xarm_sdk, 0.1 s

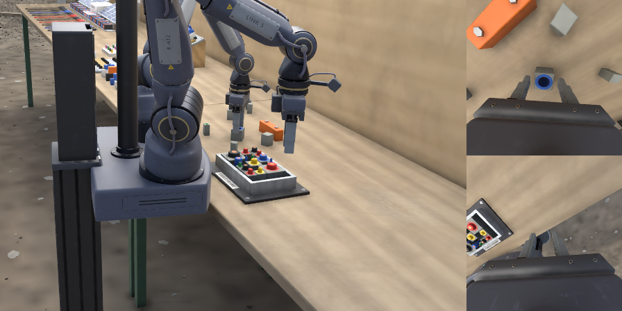R 290 -322 1083, 0 0 -100, -30 -95 0, 33. L 382 367 895, 1 1 -100, -48 -88 -1, 57. Base. Camera -195 -1515 1534, 27 90 -35, 96 -27 5
right.set_servo_cartesian([289.8, -321.8, 1082.7, -179.9, -0.1, -17.4])
right.set_gripper_position(257)
left.set_servo_cartesian([381.6, 366.9, 895.1, -179.5, -0.1, -28.8])
left.set_gripper_position(442)
base.move(0.0, 0.0, 0.0)

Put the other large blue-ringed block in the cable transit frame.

right.set_servo_cartesian([290.0, -321.7, 1082.6, -179.9, -0.1, -17.4])
left.set_servo_cartesian([381.9, 367.1, 895.2, -179.6, -0.1, -28.8])
left.set_gripper_position(257)
